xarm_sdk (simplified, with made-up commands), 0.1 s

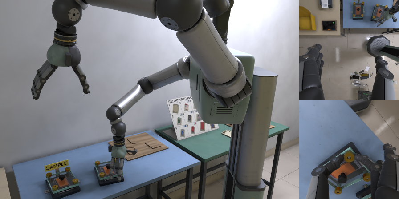R 468 -168 842, -1 0 -100, 20 98 0, 22, tips 0 -21 144, 23 86 142, 0 19 146, -23 79 145. L 591 258 1387, 20 -17 -97, -87 -49 -9, 126, tips 0 76 145, 23 -74 147, 0 -74 147, -23 -74 147. Base. Camera 337 1012 1588, -2 -96 -29, -100 1 1
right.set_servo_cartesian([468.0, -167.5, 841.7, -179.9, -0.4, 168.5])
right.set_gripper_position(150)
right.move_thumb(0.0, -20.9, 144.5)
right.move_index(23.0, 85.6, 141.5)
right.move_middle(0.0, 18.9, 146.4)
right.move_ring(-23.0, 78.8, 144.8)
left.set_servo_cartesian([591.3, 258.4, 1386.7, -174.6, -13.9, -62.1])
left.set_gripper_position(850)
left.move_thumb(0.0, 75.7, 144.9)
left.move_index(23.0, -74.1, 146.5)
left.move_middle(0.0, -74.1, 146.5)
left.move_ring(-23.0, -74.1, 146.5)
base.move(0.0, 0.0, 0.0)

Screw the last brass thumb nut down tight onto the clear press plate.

right.set_servo_cartesian([467.8, -167.2, 841.8, -179.8, -0.3, 157.6])
right.set_gripper_position(48)
right.move_thumb(0.0, -13.2, 141.8)
right.move_index(23.0, 81.8, 143.6)
right.move_middle(0.0, 6.0, 142.1)
right.move_ring(-23.0, 77.7, 144.9)
left.set_servo_cartesian([591.0, 258.7, 1386.9, -174.6, -13.8, -62.1])
